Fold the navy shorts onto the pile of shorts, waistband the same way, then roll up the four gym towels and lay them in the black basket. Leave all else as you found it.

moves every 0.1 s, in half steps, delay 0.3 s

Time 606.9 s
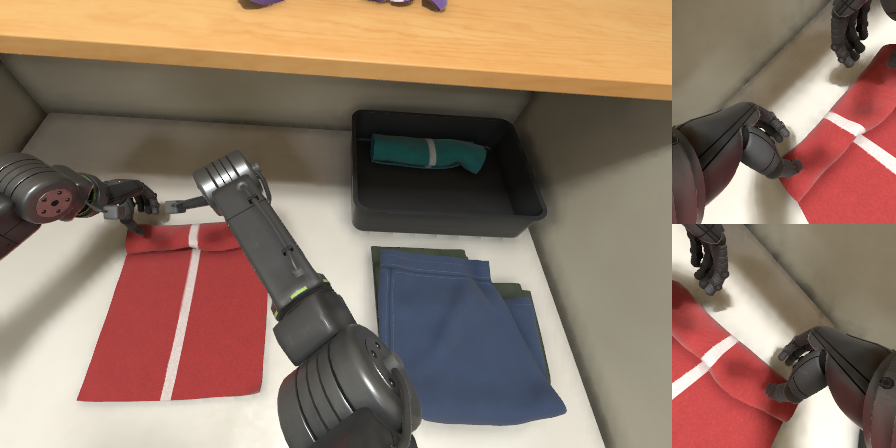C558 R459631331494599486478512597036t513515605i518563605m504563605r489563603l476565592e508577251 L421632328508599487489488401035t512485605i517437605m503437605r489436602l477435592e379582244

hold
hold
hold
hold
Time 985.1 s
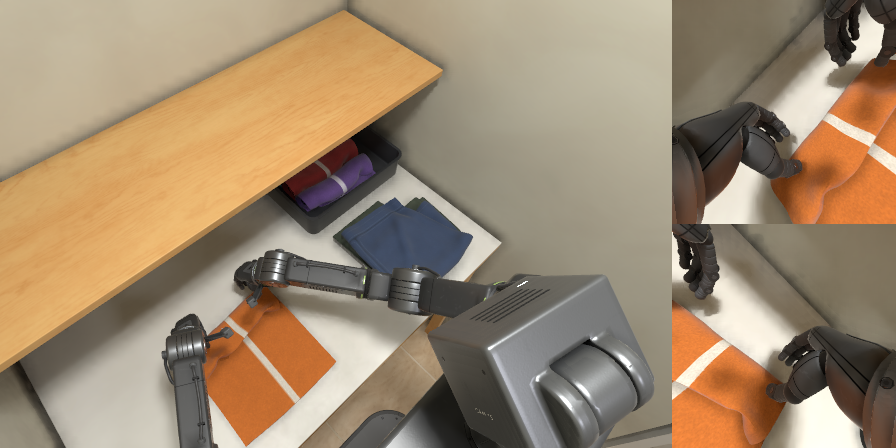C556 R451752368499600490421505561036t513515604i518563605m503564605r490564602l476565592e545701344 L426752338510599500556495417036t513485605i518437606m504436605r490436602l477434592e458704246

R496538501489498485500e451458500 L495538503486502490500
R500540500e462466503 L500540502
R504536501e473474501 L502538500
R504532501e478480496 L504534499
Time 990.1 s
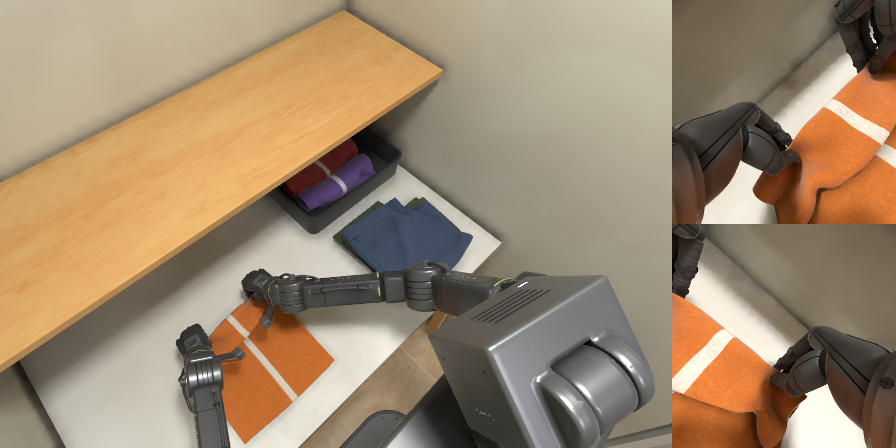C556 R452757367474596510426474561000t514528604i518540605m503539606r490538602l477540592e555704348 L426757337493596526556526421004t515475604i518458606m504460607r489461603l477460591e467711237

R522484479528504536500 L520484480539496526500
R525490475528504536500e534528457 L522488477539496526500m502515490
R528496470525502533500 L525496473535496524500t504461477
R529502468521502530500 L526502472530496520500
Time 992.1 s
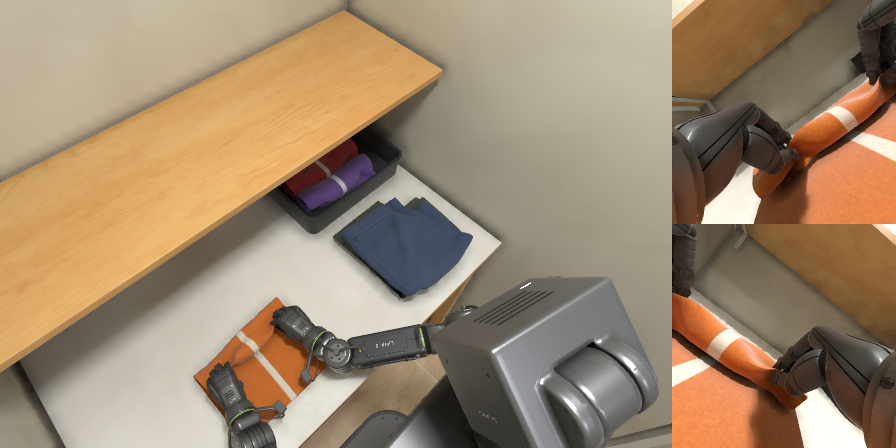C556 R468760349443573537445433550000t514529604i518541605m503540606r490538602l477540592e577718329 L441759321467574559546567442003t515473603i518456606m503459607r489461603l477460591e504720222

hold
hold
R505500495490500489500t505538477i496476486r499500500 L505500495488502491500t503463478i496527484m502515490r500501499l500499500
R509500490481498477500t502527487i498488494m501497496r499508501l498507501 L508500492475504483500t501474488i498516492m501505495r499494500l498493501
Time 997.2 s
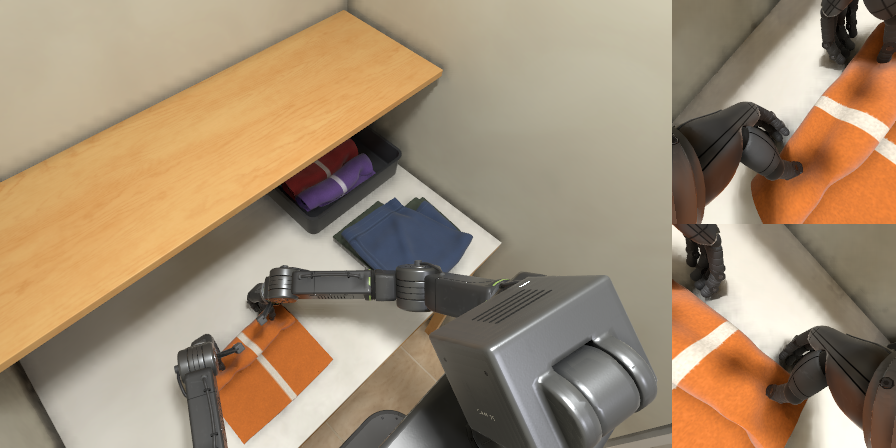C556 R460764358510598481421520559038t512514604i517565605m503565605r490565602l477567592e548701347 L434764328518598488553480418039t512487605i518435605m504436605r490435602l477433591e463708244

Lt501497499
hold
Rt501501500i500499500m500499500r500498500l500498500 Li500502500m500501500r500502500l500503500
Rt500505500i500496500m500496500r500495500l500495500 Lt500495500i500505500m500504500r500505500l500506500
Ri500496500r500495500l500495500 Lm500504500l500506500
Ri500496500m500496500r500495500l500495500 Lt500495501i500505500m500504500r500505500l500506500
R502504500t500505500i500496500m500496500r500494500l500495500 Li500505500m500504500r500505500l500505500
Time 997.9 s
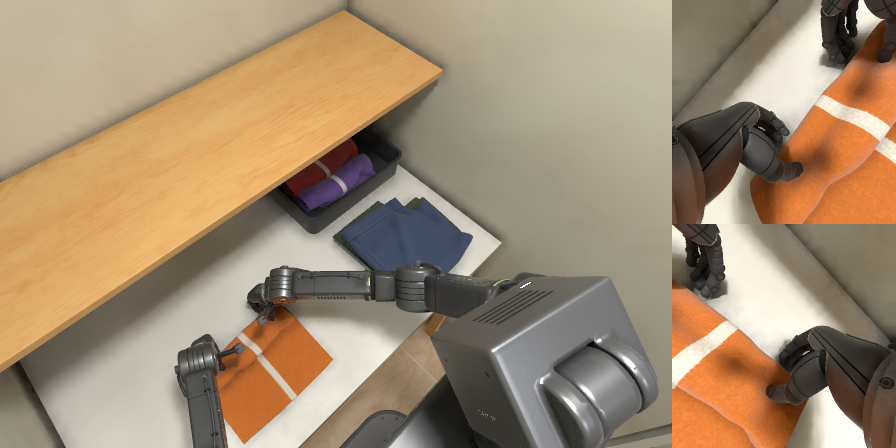C556 R460764358510598481422520559038t512514604i517565605m503565605r490564602l477566592e548701347 L434764328518598488553480418039t512487604i518436605m504436605r490435602l477434591e464708244

Ri500496500m500496500r500495500l500495500 Lt500495500i500505500m500504500r500505500l500505500
Rt500505500i500496500m500496500r500494500l500495500 Lt500494500i500505500m500504500r500505500l500505500
Rt500501500i500496500m500496500r500494500l500495500 Lt500493500i500505500m500504500r500505500l500505500
Ri500496500m500496500r500494500l500495500 Lt500498500i500505500m500504500r500505500l500505500
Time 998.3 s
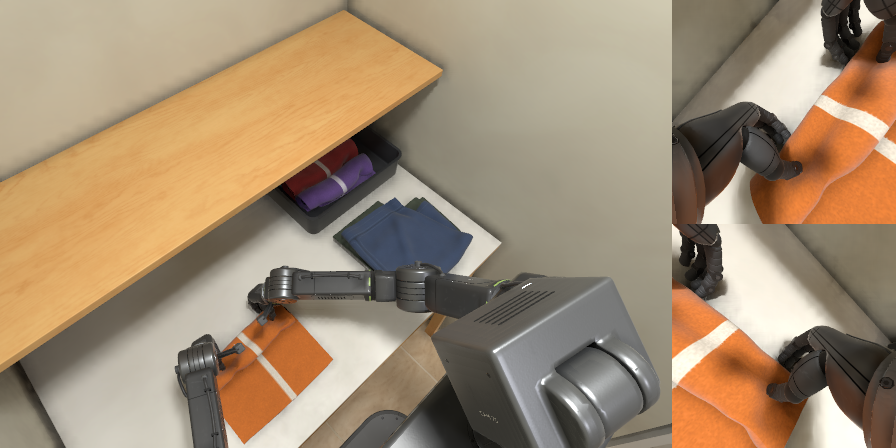C556 R460764358510598481422520559031t512516605i517560605m503560605r490558602l477560592e548701346 L434764328518598488553480418033t512486605i518442605m504441605r490441602l477442591e464708244

Ri500496500m500496500r500494500l500495500 Li500505500m500504501r500505500l500505500
Ri500496500m500496500r500494500l500495500 Li500505500m500504500r500505500l500505500
Ri500496500m500496500r500494500l500495500 Li500506500m500505500r500505500l501505500
Ri500495500m500496500r500494499l500495500 Li500506500m500506500r500505500l501505500
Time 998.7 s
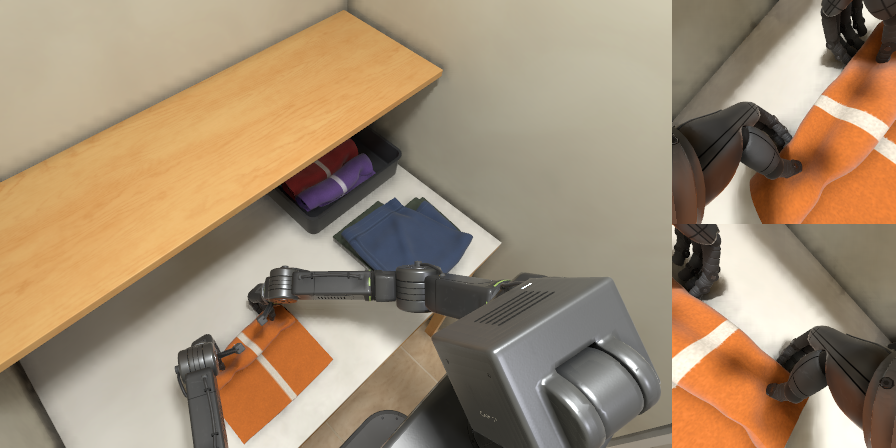C556 R460764358510598481422520559027t512515605i517555605m503555605r490550603l477553592e548701346 L434764328518598488553480418026t512485605i518448605m504446605r490448602l476448591e464708244

Ri500495500m500496500r500494499l500495500 Li500507500r500505500l500505500
Ri500495500m500496500r500494499l500495500 Li500507499m500505500r500505500l500505500
Ri500494500m500496500r500496500l500495500 Li500508498m500506500r500505500l500505500
Ri500494499m500495500l501496500 Lm500506500r500505500
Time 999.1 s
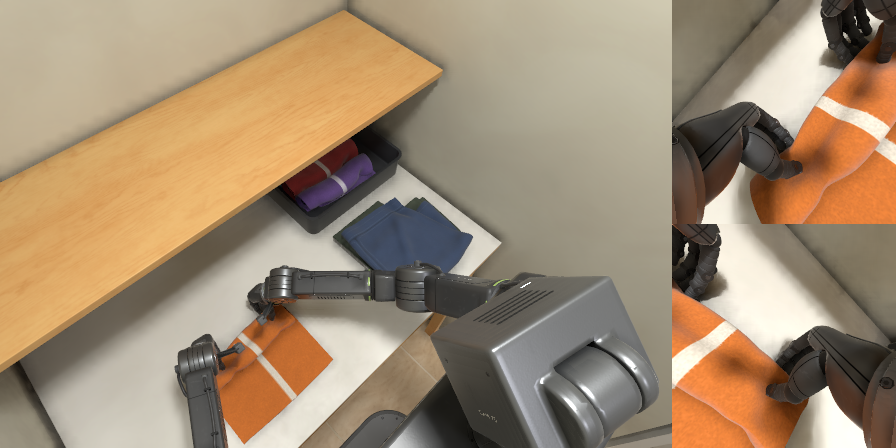C556 R460764358510598481422520559023t512515605i517550605m503550605r490544603l477547592e548701347 L434764328518598488553480418022t512487605i518453606m504451605r490454602l477454592e464708244

Ri500493498m500495500 Lm500506499
Ri500492498m500495500 Lt501480497i498509497m500503498
Ri500494499m500495500 Lt503464489i497516492m500507495
Ri500495499m500495500 Lt506452478i496523486m501510493
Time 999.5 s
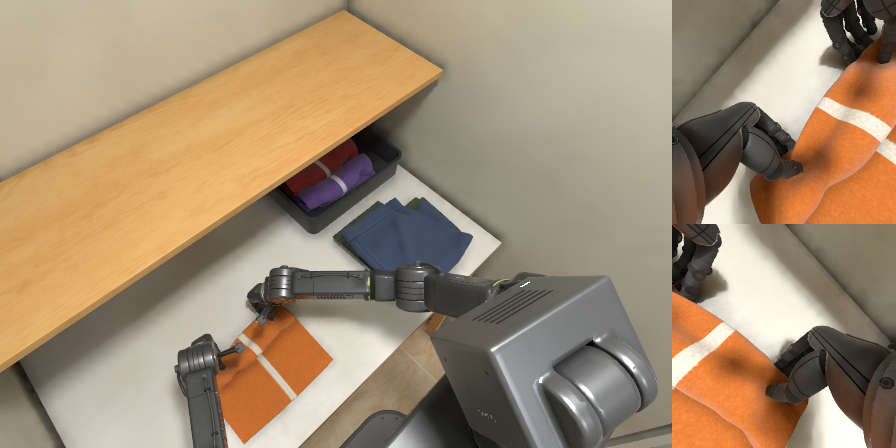C556 R460764358510598481421520559019t512514605i517546606m503545605r489539602l476541592e548701347 L434764328518598488553480418017t512487605i518458605m504458606r489459603l476460592e464708244

Rt502524496i499492497m500496498 Lt505459478
Rt504541487i498484492m501493495 Lt505459478m502510495
Rt506552475i497477487m501489493 Lt505459477m502511494
Rm501489493
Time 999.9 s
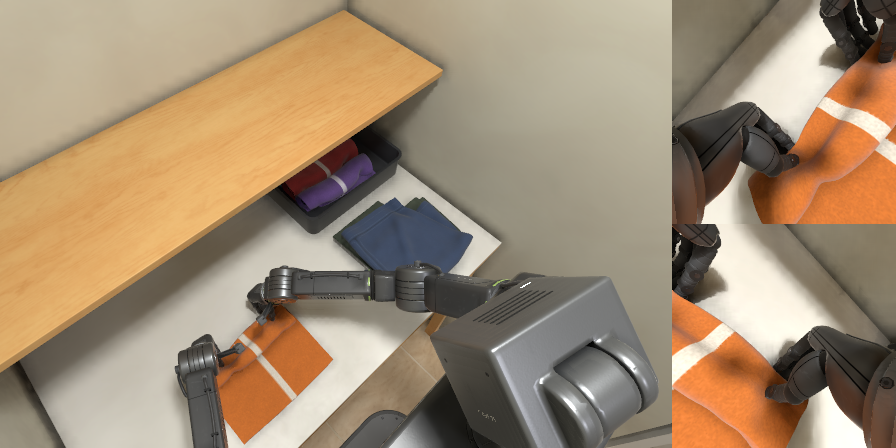C556 R460764358510598481421520559016t512512605i518541605m503540606r490538602l477540592e548701347 L434764328518598488553480418002t513477604i518462604m503462603r490461603l477460592e464708244

Ri497478487m501488493 Lt506459476
Rt506545475i497478486
R504504501504502501500t506546474 L502504500502500500500
R504500501506502508500 L502500499507500504500
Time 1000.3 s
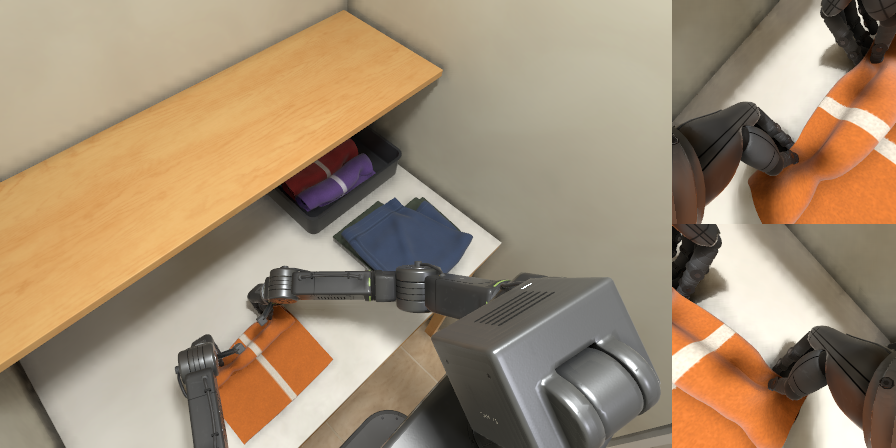C556 R460764357510598481421520559004t513522605i517539604m504539605r489539603l477540592e548701346 L434764328518598488553480418001t513475604i518462604m503462604r490461603l477460592e464708244

R506496500513502514500m502488493 L505494497514498510500
R507488498519502523500 L505486495523498516500
R509484496524504529500 L508480494531496523500
R510478492526504536500 L508476492535496525500t505459476
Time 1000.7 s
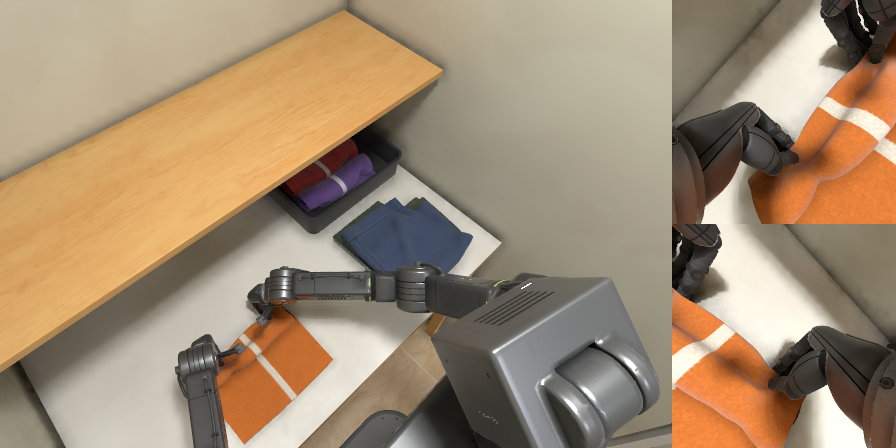C556 R460764357509598482422519559004t513522605i518539605m503538605r489539603l477540592e548702346 L434764328518598489554481418001t513475604i518462604m503462604r490461603l477460592e464708243

R513476491528504536500 L511474490537496526500
R513472489527504538500i496476485 L511472488537496526500
R513472489528504536500e553526485 L511472488539496525500m502512493
R514472487527504538500 L512472486539496526500
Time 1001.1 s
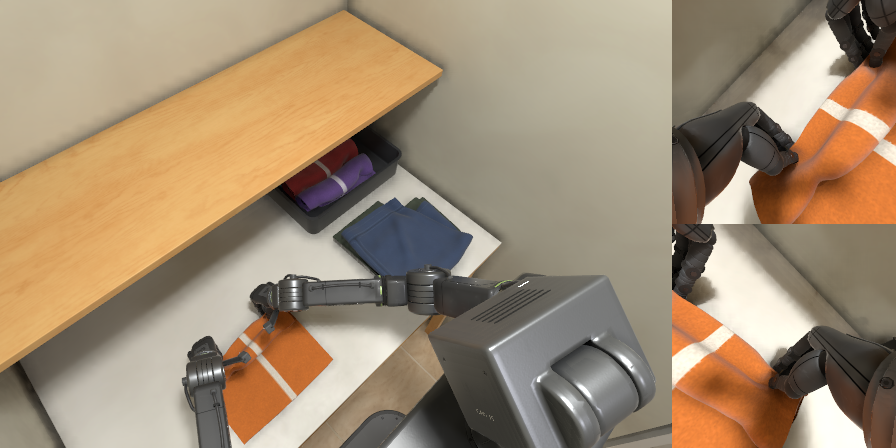C556 R460762358496600493421501562003t513524605i518540605m503539606r489540603l477540592e556706346 L435762328508600503556498417000t513474604i518461604m503462604r490461603l477460592e467711236

R514474485528504536500m502486491 L512474486539496526500
R516476486527504538500 L514476485539496526500
R519478484527504538500 L517476484539496526500
R519478482527504538500 L517478482537496526500
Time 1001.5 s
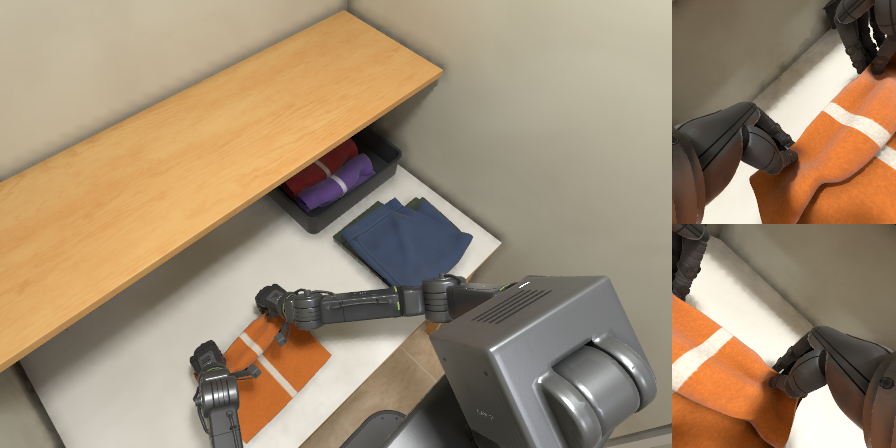C556 R461757356477597508425477562003t514525605i518540605m503540606r489540603l477540592e565710344 L436758327494597524556523421000t513474604i518461605m503462605r490461603l477460592e474714227

R521482481528504536500 L520480480537496526500
R524486477528504536500 L520486478537496526500
R528494472528504534500e532518457 L523494475535496525500
R529500468525504531500 L525500473531496523500
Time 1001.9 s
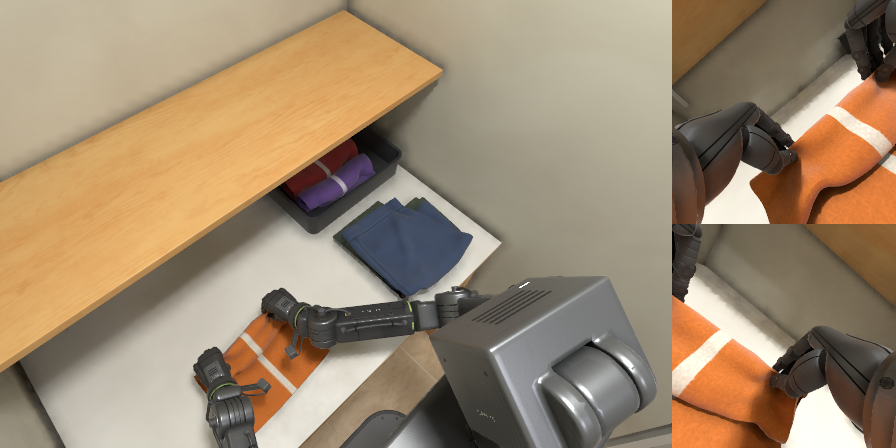C556 R463754355459588523433454558003t514525604i518541605m503540607r489540603l477540592e572715337 L437754325481588543553546429000t513473604i518460605m503461605r490461603l477460592e485717221

R529506466520502528500 L528506472526498519500
R529508468513502520500t505542475 L528508472521498514500
R531510469509500515500 L528510470514498510500
R528510470506500508500 L528512470509498506500
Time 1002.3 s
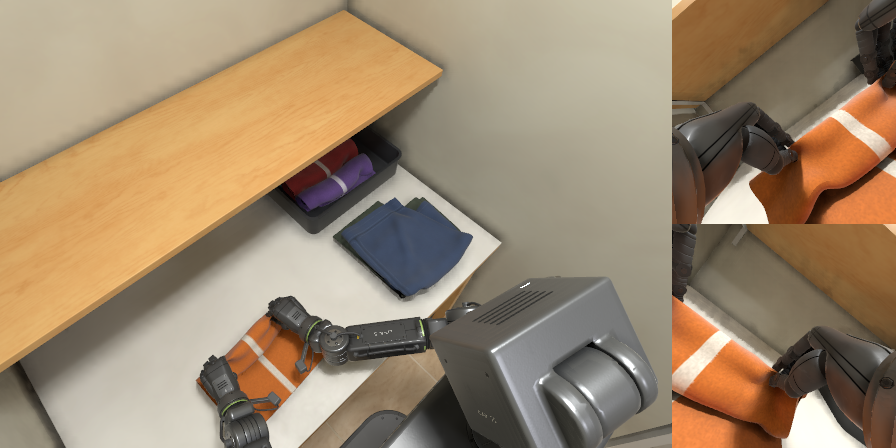C556 R467752351445575536444434551003t514526604i518542605m503541607r489540603l477540592e578718330 L440752322469576558547565440000t513473604i518460605m503461606r490461603l477460592e500719219

R528512470 L528514472
R528512470500500500500 L526514472500500500500
R528514472497500497500 L526516472497500497500
R528516472495500495500 L525514473495500497500
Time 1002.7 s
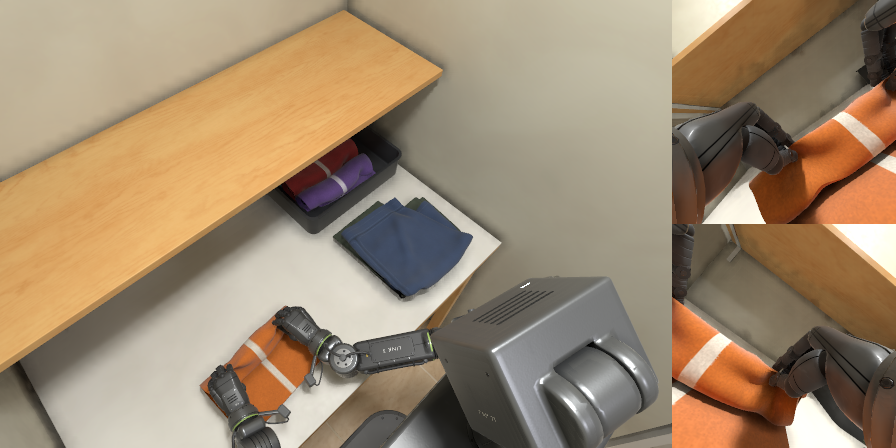C556 R471753346438567541451427547003t514526604i518542605m503541607r489540603l477540592e581719327 L444753318464568564543573447000t513473603i518460605m503461606r490461603l477460592e510719219

R525516473494500492500 L525516473491500494500
R522518477494500490500 L522516479489502493500
R517516482492498490500 L519518482488502491500
R514516487492498490500 L512514486489502493500
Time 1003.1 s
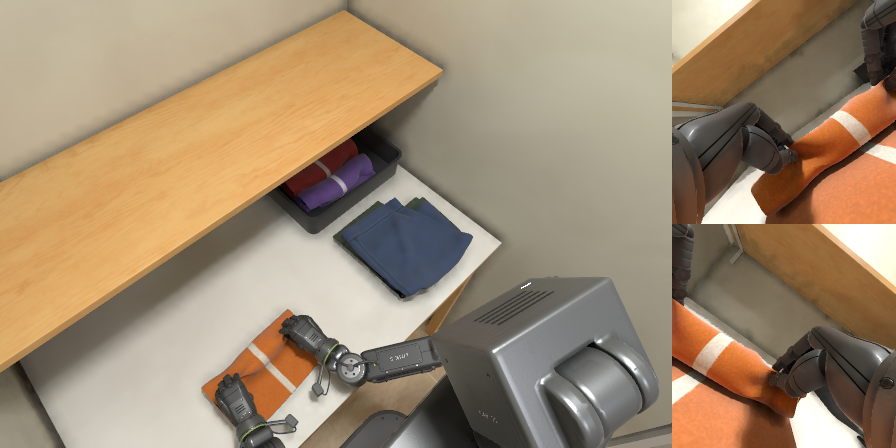C556 R475756342439568540450427547003t514526604i518542605m503541607r489540603l477540592e584719325 L448756314464568563544572447000t513473603i518460605m503461606r490461603l477460592e514718216

R508512492494498492500 L508512492491500494500
R505506495 L505508495
R503502497499500498500
hold
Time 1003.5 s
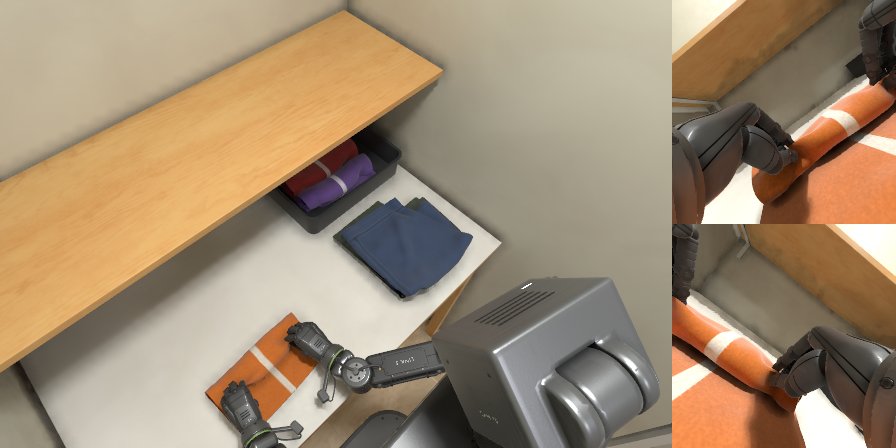C556 R478759338443573537446432550003t514526604i518542605m503541607r489540603l477540592e587719323 L451758310467573559546567442000t513473604i518460605m503461606r490461603l477460592e514717213

hold
hold
hold
hold
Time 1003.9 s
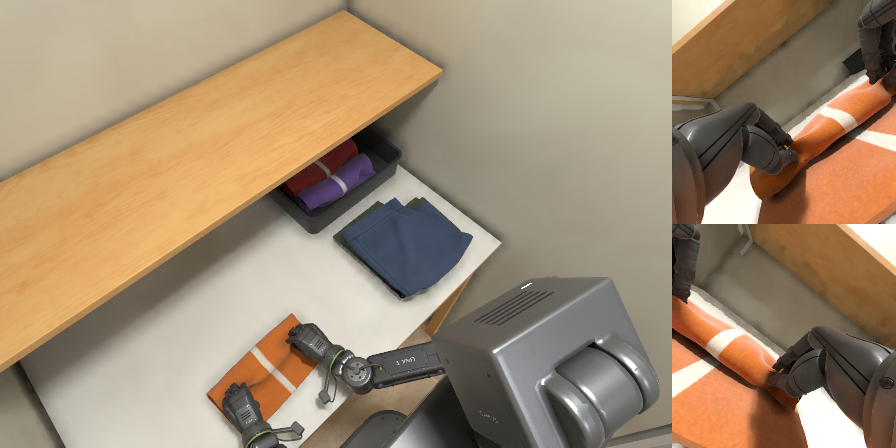C556 R479760338444575536444434550003t514526604i518542605m503541607r489540603l477540592e587719323 L452759310468575558547565441000t513473604i518460605m503461606r489461603l477460592e514717212

hold
R502502499
hold
hold
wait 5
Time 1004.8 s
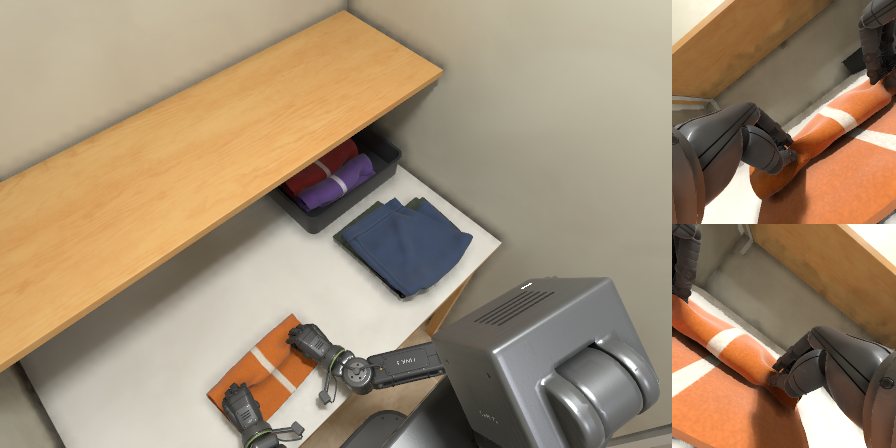C556 R479760338444575536444434551003t514526604i518542605m503541607r489540603l477540592e587719323 L452760310468575558547565441000t513473604i518460605m503461606r489461603l477460592e514717212

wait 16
R505500495491500487500t505541477i496476486m502486491r500499499l499500500 L505500495488502491500t505462479i496522487m502512493l500499500
R508500492481498477500t502528488i498489494m500497496r499507500l497508501 L508500492475504483500t503474489i498509495m501501497r499492501l498493501
R512498486474496466500t499504498i500511501m500516500r500516500l498518501 L512498486465504476500t500498499i500489500m500485500r499482501l498481502
R512496485470496463500t499488500i500521500m501521498r500519500l500523500 L514496485461504474500t499513501i500478501m500479500r499474501l500476500
R509496488471496461500t499484500i501519499m502517498r501518499 L511496488460504471500t500517501i502477499m500481499r501480499
R506496493471496461500t499483500i500517498m501513498l501509499 L508496494460504471500m500485499r501490498e401484485
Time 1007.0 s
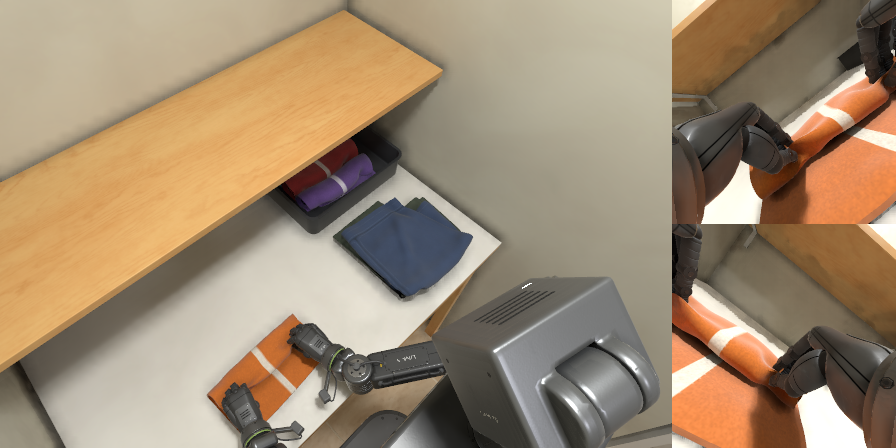C556 R480760337450581531439442554004t513527604i517544606m502544607r488544603l475544592e588719323 L452760309473581552549558435002t513472604i516458605m503458606r489457603l476457592e511716210

R503496497471494461500t500494500i500507499m500506500l501505499 L504498499460504471500t500506500i500494499m500493499r501497498l501495499
R500496498469494461500i500501500m500502500 L502498500459504473500i500499500
R498496500469494461500t500502501e458488543 L500496500459506473500i500501501
R498496500471496461500 L500494502461506474500
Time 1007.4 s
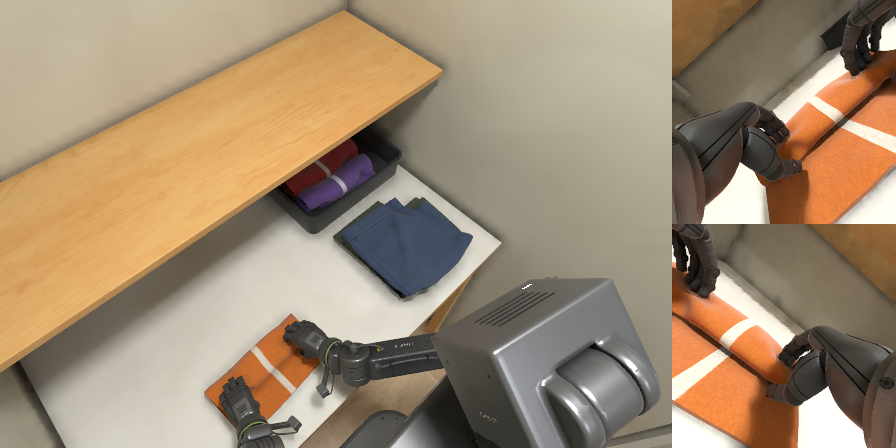C556 R481760335467593516429465561040t512512604i518566605m504565605r489564603l476564592e588719325 L454760307487593533555535424039t513487604i518434605m503436605r489435602l476435592e498714205

R498490500477496469500t500501500 L500490502469504477500
R498484500483496479500 L500484502477504484500m500501501
R498476501489498487500 L499476504484502490500
R494468507492498490500 L494468507489502493500
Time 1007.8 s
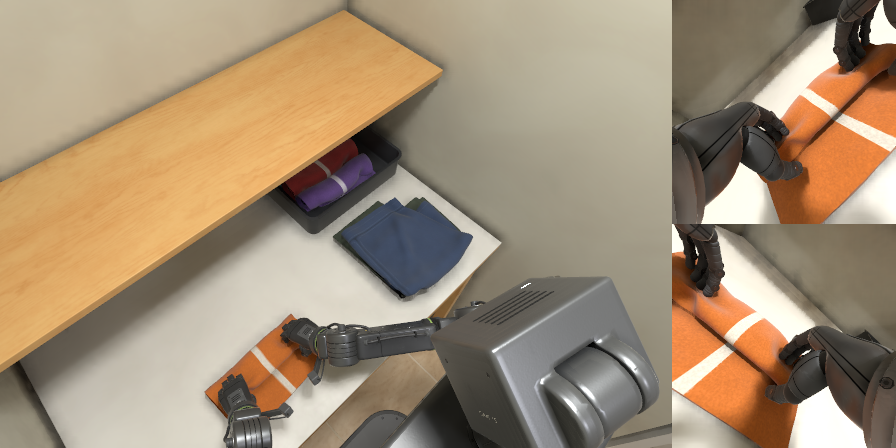C556 R482760335488599499422491562039t513513605i518565605m504566605r489565602l476567592e582717331 L455760307502599512557509418040t513487604i518435605m503434605r490434602l477433591e485713208

R488464514 L488464515
R479462524499500498500 L480462522498500500500
R471468532 L471466532500500500500
R465474539498500500500 L465474539498500500500
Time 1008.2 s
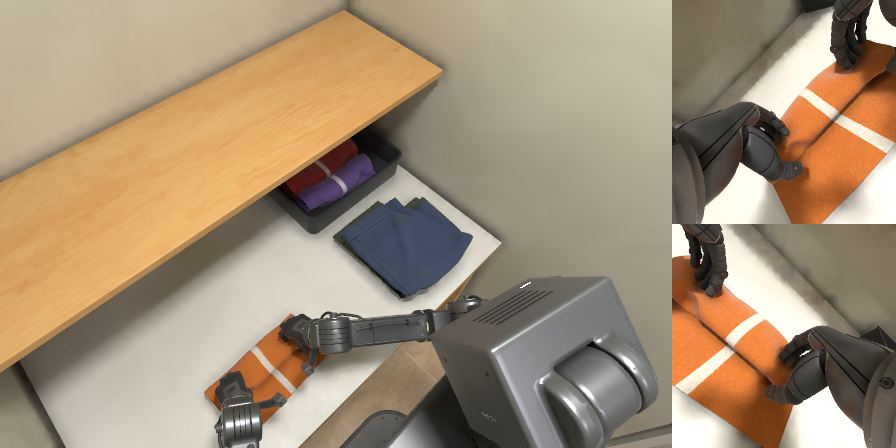C556 R481756335496600492421501561039t513514604i518565605m504565605r489565602l476567592e577716334 L454756307508600503556498417039t513487604i518435606m503435606r490434602l477433591e479712212

R468482537 L466482537
R471488532 L471490532
R482494520 L482494520
hold
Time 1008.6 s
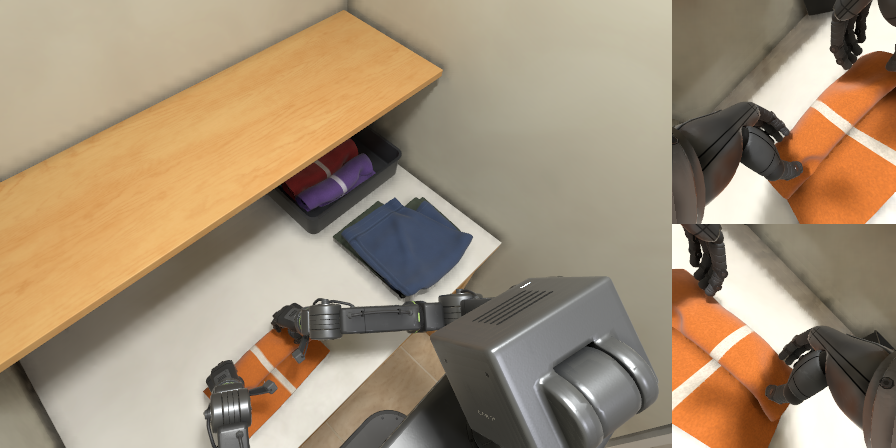C556 R476752340497600491421503561039t513514604i518565605m504565605r489565602l476567592e573715337 L449751312509600502556497417039t513487604i518435606m503435606r490434602l477433591e475712217

R500498502
hold
hold
hold
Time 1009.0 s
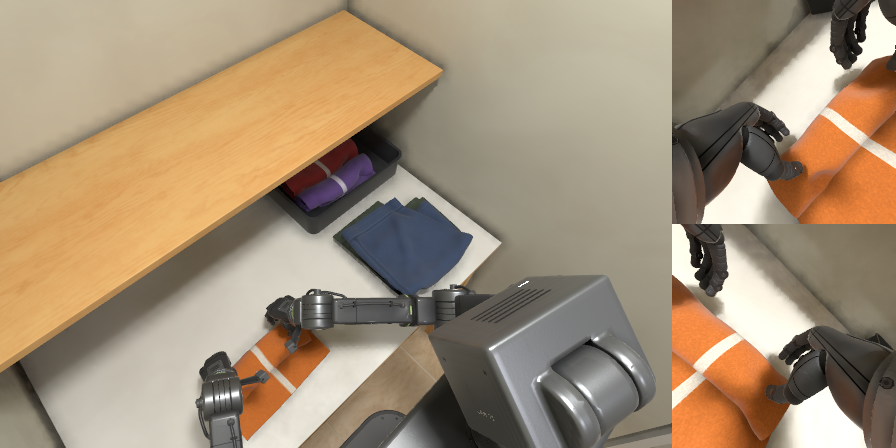C556 R473751343497600491421503561039t513514604i518565605m504565605r489565602l476567592e569713339 L446751316509600501556496417039t513487604i518435606m503435606r490434602l477433591e472712222

R500500500
R500498502 L500498502 B498500500
R497498505 L497498505 B496500500
R494498507 L494498509 B494500500
R491498510 L491498510 B493500500
R488500514 L488500514 B491500500
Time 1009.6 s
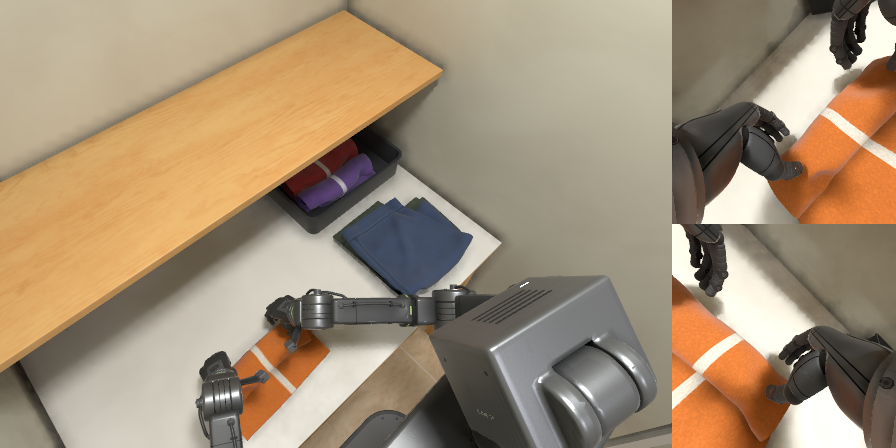C556 R473751343497600491421503561039t513514604i518565605m504565605r489565602l476567592e569713339 L446751316509600501556496417039t513487604i518435606m503435606r490434602l477433591e472712222

R485500519 L485500519 B490500500
R482498520 L482498520 B488500500
R479498524e476488514 L479498524 B487500500
R477498525 L477498525 B485500500
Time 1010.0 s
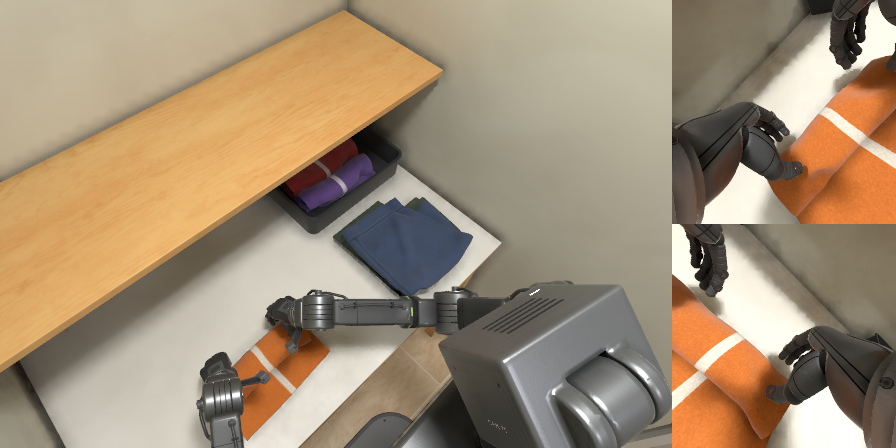C556 R474751343497600491421503561039t513514604i518565605m504565605r489565602l476567592e569713337 L447751315509600501556496417039t513487604i518435606m503435606r490434602l477433591e473712222

R477498527 L475498527 B485500500
R474498528 L474498528 B484500500
R474498530 L474498528 B483500500
R472498530 L472498530 B483500500
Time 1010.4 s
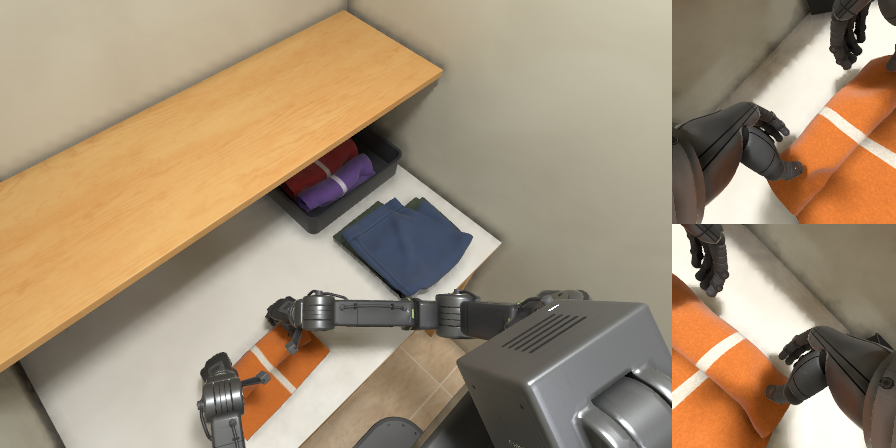C556 R474751343497600491421503561039t513514604i518565605m504565605r489565602l476567592e570711335 L447751315509600501556496417039t513487604i518435606m503435606r490434602l477433591e475712222

R474498530 L472496530 B483500500
R472498530 L472498530 B483500500
R472498530 L474498530 B483500500
R474496528 L474498528 B484500500
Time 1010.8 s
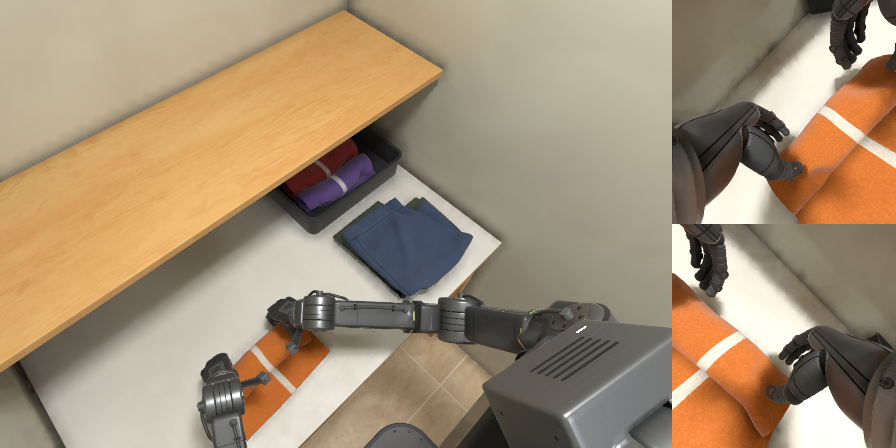C556 R474751343497600491421504561039t513514604i518565605m504565605r489565602l476567592e570709332 L447751315509600501556496417039t513487604i518435606m503435606r490434602l477433591e478711223

R476498529 L474498528 B485500500
R477498527 L475498527 B485500500
R477498525 L479498526 B486500500
R480498522 L482498522 B488500500
